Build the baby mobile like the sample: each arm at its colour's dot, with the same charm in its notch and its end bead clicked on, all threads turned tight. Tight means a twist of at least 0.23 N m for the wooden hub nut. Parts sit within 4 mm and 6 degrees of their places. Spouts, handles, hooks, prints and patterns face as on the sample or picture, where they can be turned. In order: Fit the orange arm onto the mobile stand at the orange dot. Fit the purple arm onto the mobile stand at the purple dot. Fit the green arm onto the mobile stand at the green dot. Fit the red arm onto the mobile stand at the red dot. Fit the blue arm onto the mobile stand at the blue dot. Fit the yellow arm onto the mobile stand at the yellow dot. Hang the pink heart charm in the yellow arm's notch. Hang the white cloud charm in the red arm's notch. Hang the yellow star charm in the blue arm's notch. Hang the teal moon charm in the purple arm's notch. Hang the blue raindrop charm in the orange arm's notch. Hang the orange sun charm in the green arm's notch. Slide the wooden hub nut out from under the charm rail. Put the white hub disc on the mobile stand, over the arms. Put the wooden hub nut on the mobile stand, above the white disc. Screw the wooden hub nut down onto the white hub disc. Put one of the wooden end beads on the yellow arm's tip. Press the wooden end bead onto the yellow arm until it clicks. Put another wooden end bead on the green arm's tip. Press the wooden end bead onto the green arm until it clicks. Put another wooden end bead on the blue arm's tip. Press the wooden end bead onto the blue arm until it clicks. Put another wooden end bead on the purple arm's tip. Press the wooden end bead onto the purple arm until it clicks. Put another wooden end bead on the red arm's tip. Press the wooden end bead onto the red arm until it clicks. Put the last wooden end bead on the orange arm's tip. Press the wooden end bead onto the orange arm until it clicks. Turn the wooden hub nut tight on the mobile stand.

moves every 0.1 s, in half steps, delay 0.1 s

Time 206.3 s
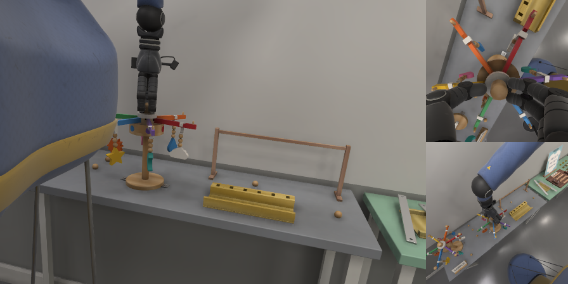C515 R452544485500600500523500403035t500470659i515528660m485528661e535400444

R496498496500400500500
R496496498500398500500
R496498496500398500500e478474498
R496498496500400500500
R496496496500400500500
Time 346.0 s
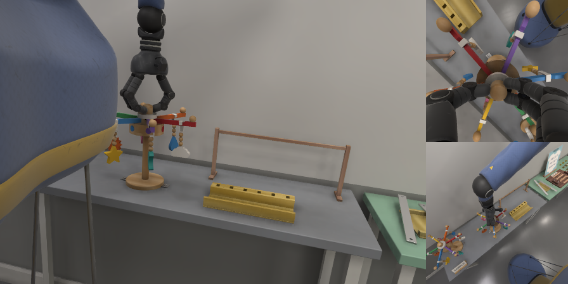C515 R453545485500600500417500444021t500478658i515520660m485522660e541410444

Rt500513493i500488493m500487494
Rt500515492i500486493m500485494
Rt500515491i500486492m500484493
hold
R500496500500504498500
R500496500502510498500
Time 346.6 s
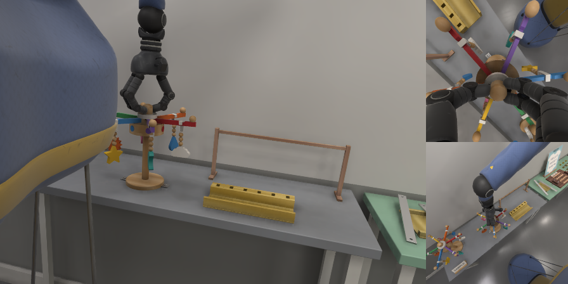C515 R453545484499600499417499445020t500479657i515520660m485522660e542410444

R500496500502518498500
R500496500502526498500e500500500
R500496500500534498500
R498496500500538498500
R498496500502538498500
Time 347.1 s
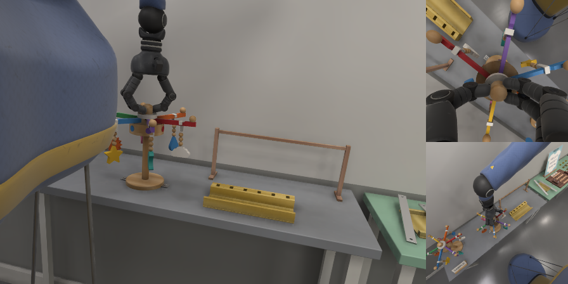C515 R453545484499600499407499462020t500479657i515519660m485523660e542411444

R498496502502534498500
R498496502502526498500t500517492i500486493m500480491
R498496504500516498500
R497496506500510498500t500517491m500479490
hold
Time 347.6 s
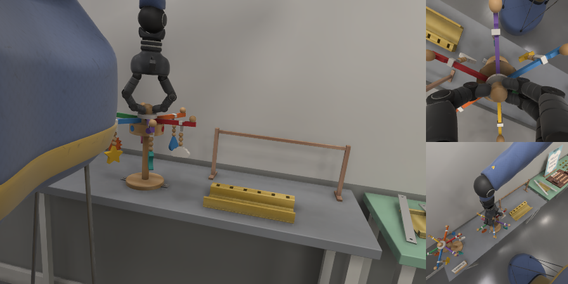C515 R453545483499600500402499482019t500479658i515517660m485524661e543413444

hold
R497498506500506498500
R497498506500512498500
R497496506500520500500
R497496506500528500500
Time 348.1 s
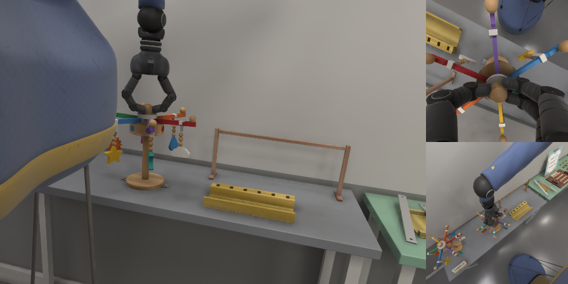C515 R453545483500600500401500490018t500479658i515516660m485524661e544414444

R497496506500536498500m500478489e500506502
R497496506500540498500
R497496508500538500500t500518490m500476488
R499496508500534500500
R501494508500526500500t500518489i500490494m500478491
